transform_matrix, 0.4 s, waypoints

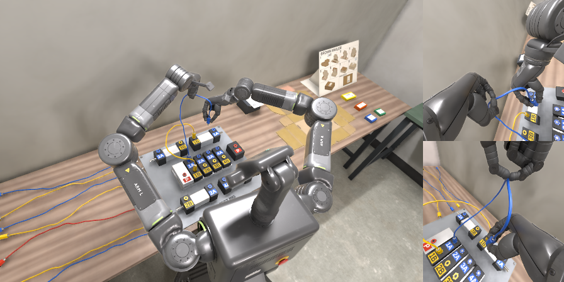R 546 -86 1063, -15 23 -96, 85 53 -1, 8, tips 14 34 124, 25 57 125, 6 56 125, -11 43 56, -22 42 51. L 585 -23 1186, 14 -12 -98, -77 60 -19, 0, tips 17 -40 107, 19 -53 109, 7 -45 63, -10 -43 56, -22 -42 51. Base. Camera -171 291 1863, 56 -32 -76, -39 -92 10
right matrix: -0.510 0.846 -0.154 0.546 0.813 0.533 0.233 -0.086 0.280 -0.007 -0.960 1.063; gripper: 0.008; thumb: 0.014 0.034 0.124; index: 0.025 0.057 0.125; middle: 0.006 0.056 0.125; ring: -0.011 0.043 0.056; little: -0.022 0.042 0.051
left matrix: -0.617 -0.774 0.144 0.585 -0.787 0.605 -0.120 -0.023 0.006 -0.187 -0.982 1.186; gripper: 0.000; thumb: 0.017 -0.040 0.107; index: 0.019 -0.053 0.109; middle: 0.007 -0.045 0.063; ring: -0.010 -0.043 0.056; little: -0.022 -0.042 0.051
base: 0.000 0.000 0.000

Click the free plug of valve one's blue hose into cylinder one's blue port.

right matrix: -0.497 0.864 -0.079 0.608 0.831 0.500 0.243 -0.147 0.249 0.055 -0.967 1.049; gripper: 0.000; thumb: 0.018 0.055 0.116; index: 0.022 0.043 0.120; middle: 0.005 0.047 0.121
left matrix: -0.610 -0.778 0.152 0.643 -0.793 0.598 -0.118 -0.077 0.001 -0.192 -0.981 1.157; thumb: 0.018 -0.048 0.102; index: 0.021 -0.044 0.103; little: -0.021 -0.042 0.051
